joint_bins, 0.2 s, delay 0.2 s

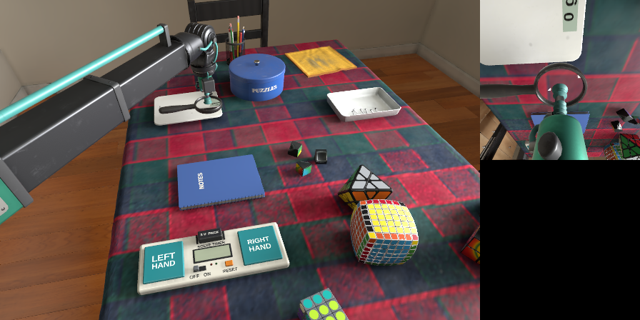R joints 39 90 202 192 0 -90 130, 733 -545 836, 0 0 -100, 21 -98 0, 0. Torso joints 526. Camera -63 -513 1336, 72 -11 -68, -18 -98 -3

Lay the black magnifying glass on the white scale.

123 125 138 138 129 130 132 0 128
